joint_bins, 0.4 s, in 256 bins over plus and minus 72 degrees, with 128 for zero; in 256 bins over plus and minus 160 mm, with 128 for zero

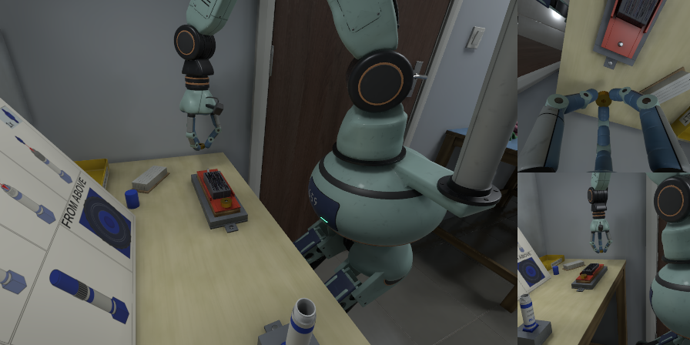R joints 31 18 122 10 32 -37, 323 -203 84, 0 1 -100, 100 -3 0, 19, tips 0 -18 146, 16 8 146, -14 8 146. Torso joints 200. Base. Camera 360 469 337, -27 -85 -45, -96 27 7

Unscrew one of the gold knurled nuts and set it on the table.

129 141 127 132 116 158 8 128 128 128 128 128 128 128 128 128 128 128 128 128
